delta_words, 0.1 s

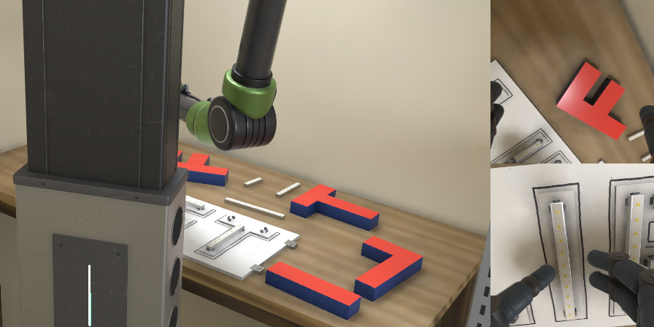R -203 734 1665, 3 100 -1, 84 -3 -54, 31, tips 0 -25 145, 12 23 147, -12 23 146. L -194 591 1900, 7 99 15, 94 -12 32, 126, tips 0 75 145, 12 -74 147, -12 -74 147. Base. Camera 796, 3 38 93, 100 -7 0

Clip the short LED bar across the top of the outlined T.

R right 68 up 24 away 19 tipaway 12 tipleft 5 open 7t500496500i500504500m500503500 L right 1 up 1 near 2 tipaway 0 B500500500
